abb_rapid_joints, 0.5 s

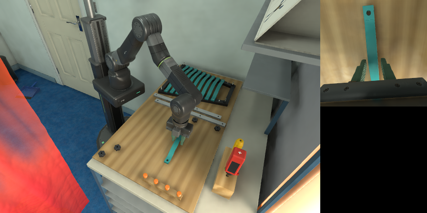R joints 3 55 61 0 63 69, 681 -98 40, 0 0 -100, 95 30 0, 34. Torso joints 484. Base. Camera 1010 -538 745, -53 52 -67, 69 72 1
MoveAbsJ [3.1,55.1,61.5,0.3,63.4,69.3], vmax, fine, tool0;
g_MoveTo 34.1;
Set_torso [483.9];
Set_base [0.0,0.0,0.0];

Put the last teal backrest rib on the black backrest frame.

MoveAbsJ [3.1,54.0,61.2,0.3,64.7,69.2], vmax, fine, tool0;
g_MoveTo 0.1;
Set_base [0.0,-0.1,0.0];
